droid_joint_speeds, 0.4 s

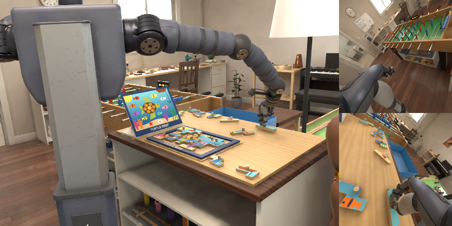R joints 39 81 -95 39 4 37 94, 343 -770 49, 0 0 -100, 99 -14 0, 5, tips 15 37 124, 24 57 126, 6 58 125, -10 41 64, -21 39 58. L joints 77 50 -53 115 61 -97 52, 540 218 387, 0 0 -100, -100 0 0, 96, tips 15 12 123, 21 -106 124, 4 -106 125, -13 -107 122, -28 -104 102. Torso joints 818. Base. Camera -908 -139 473, 96 -14 -25, -16 -99 -5

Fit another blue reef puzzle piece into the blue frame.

[0.16, 0.15, 0.13, 0.10, -0.43, 0.64, -0.48, 0.99, 0.000, 0.000, 0.000, 0.000, 0.000, 0.000, 0.000, 0.000, 0.000, 0.000, 0.000, 0.000, 0.000, 0.000, 0.000, 0.01, -0.02, -0.01, -0.02, -0.01, 0.00, 0.00, 0.00, 0.000, 0.000, 0.000, 0.000, 0.000, 0.000, 0.000, 0.000, 0.000, 0.000, 0.000, 0.000, 0.000, 0.000, 0.000, 0.000, 0.000, 0.000, 0.000]
